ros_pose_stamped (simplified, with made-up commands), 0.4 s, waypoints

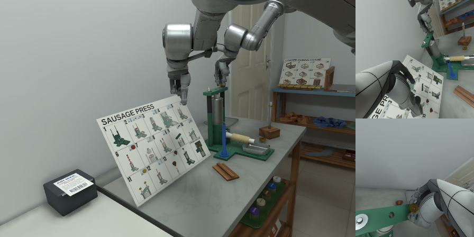R 645 -53 1029, 1 0 -100, 77 -63 1, 21, tips 15 31 134, 29 66 135, 7 71 135, -11 46 60. L 593 304 1022, 0 -1 -100, -71 71 0, 22, tips 15 -24 124, 17 -79 127, 6 -47 83, -11 -44 71. Base. Camera 109 899 1202, 63 -72 -30, -77 -64 -7
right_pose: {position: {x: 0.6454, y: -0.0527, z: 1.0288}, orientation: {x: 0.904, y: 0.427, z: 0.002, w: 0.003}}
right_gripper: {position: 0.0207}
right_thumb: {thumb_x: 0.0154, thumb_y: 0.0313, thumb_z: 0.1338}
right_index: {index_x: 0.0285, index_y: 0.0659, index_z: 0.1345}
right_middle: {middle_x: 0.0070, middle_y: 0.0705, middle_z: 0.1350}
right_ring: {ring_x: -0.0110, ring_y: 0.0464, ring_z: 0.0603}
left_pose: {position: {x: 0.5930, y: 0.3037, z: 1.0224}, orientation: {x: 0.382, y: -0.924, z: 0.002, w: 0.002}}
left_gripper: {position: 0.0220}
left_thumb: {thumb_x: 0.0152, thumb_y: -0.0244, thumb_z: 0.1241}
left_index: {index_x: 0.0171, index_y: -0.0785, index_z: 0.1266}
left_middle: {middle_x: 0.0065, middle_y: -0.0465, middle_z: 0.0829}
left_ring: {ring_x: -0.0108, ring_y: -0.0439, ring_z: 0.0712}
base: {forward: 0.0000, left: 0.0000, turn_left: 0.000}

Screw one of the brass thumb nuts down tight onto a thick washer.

right_pose: {position: {x: 0.6445, y: -0.0560, z: 1.0285}, orientation: {x: 0.906, y: 0.424, z: 0.000, w: 0.004}}
right_gripper: {position: 0.0060}
right_thumb: {thumb_x: 0.0204, thumb_y: 0.0703, thumb_z: 0.1158}
right_index: {index_x: 0.0230, index_y: 0.0503, index_z: 0.1279}
right_middle: {middle_x: 0.0056, middle_y: 0.0505, middle_z: 0.1260}
right_ring: {ring_x: -0.0110, ring_y: 0.0458, ring_z: 0.0603}
left_pose: {position: {x: 0.5931, y: 0.3028, z: 1.0225}, orientation: {x: 0.380, y: -0.925, z: 0.001, w: 0.002}}
left_gripper: {position: 0.1027}
left_thumb: {thumb_x: 0.0088, thumb_y: 0.0098, thumb_z: 0.1331}
left_index: {index_x: 0.0248, index_y: -0.1105, index_z: 0.1353}
left_middle: {middle_x: 0.0072, middle_y: -0.1102, middle_z: 0.1355}
left_ring: {ring_x: -0.0108, ring_y: -0.0438, ring_z: 0.0707}
base: {forward: -0.0001, left: 0.0000, turn_left: 0.000}
